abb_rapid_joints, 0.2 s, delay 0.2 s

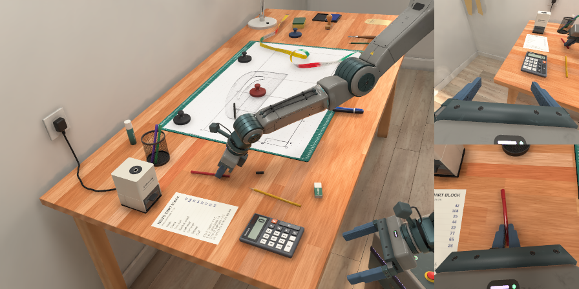R joints 55 -5 28 -24 -60 46, 860 -235 15, 42 -29 -86, -57 -82 0, 8. L joints 14 13 96 38 -55 -31, 700 252 97, 79 -37 -50, -45 -89 -5, 110. Torso joints 737. Camera 1067 736 832, -17 -80 -58, -95 29 -11
T_ROB_R: MoveAbsJ [55.1,-5.0,28.1,-24.4,-60.5,46.2], vmax, fine, tool0;
T_ROB_R: g_MoveTo 7.8;
T_ROB_L: MoveAbsJ [14.5,12.9,96.2,38.4,-55.1,-30.6], vmax, fine, tool0;
T_ROB_L: g_MoveTo 110.0;
Set_torso [737.1];

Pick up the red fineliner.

T_ROB_R: MoveAbsJ [48.2,-5.5,46.7,-20.9,-67.7,31.2], vmax, fine, tool0;
T_ROB_R: g_MoveTo 0.0;
T_ROB_L: MoveAbsJ [14.5,12.8,96.1,38.9,-54.9,-31.4], vmax, fine, tool0;
T_ROB_L: g_MoveTo 70.0;
